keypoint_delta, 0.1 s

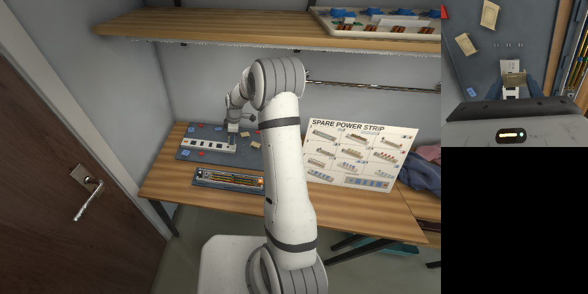R 59 621 622, -1 100 0, -8 0 -100, 50. Base. Camera 726, 0 74 67, 100 0 0

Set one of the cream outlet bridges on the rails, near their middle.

R492499444501501491499501510
